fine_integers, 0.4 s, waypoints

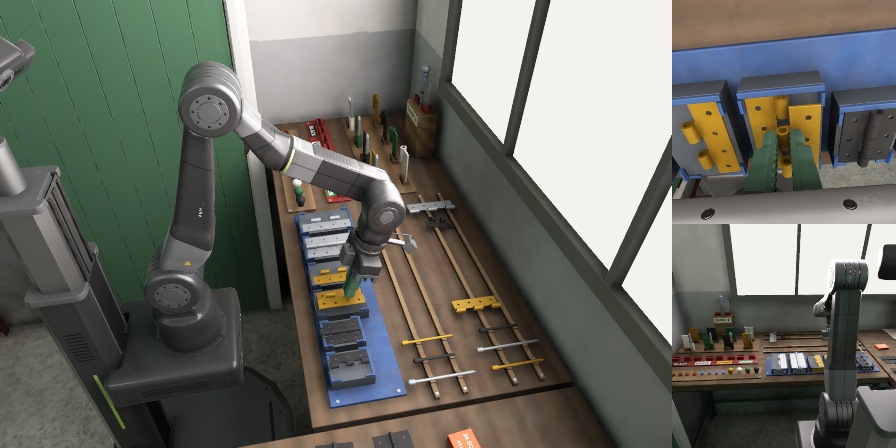R 430 -91 61, -30 -1 -96, 0 -100 1, 11. Base. Camera 279 -835 881, 13 76 -64, 98 -18 -2
42988,-9078,6139,30942,-81,-4685,1055,0,0,0

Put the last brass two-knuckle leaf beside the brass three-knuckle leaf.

43204,-9142,5859,31020,-58,-4675,0,2,17,-1
